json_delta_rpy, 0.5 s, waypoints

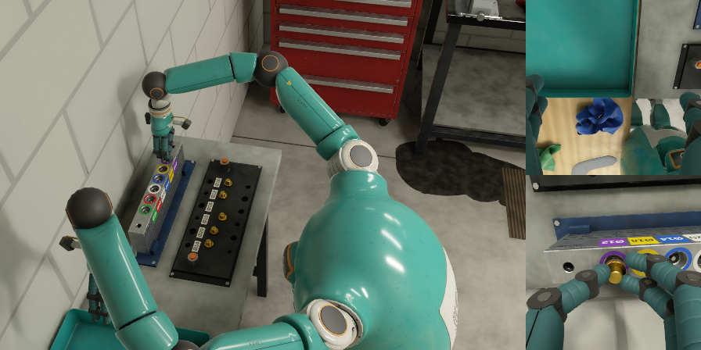R 595 -288 135, -1 3 -100, -6 100 3, 10, tips 0 -11 145, 12 19 146, -12 13 145. L 469 257 335, 0 0 -100, 0 -100 0, 126, tips 0 75 145, 12 -74 147, -12 -74 147. Base. Camera 42 757 1305, 17 -65 -74, -97 -24 -1

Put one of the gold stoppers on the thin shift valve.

{"right": {"position": {"x": 0.3, "y": 0.0, "z": -4.7}, "rotation": {"roll": -1.0, "pitch": -0.1, "yaw": 0.0}, "grip": 0.00, "thumb": {"thumb_x": 0.0, "thumb_y": 4.2, "thumb_z": -2.3}, "index": {"index_x": 0.0, "index_y": -0.1, "index_z": 0.0}, "middle": {"middle_x": 0.0, "middle_y": -6.6, "middle_z": -2.6}}, "left": {"position": {"x": -0.3, "y": 0.2, "z": 0.1}}, "base": {"forward": 0.0, "left": -0.1, "turn_left": 0.0}}
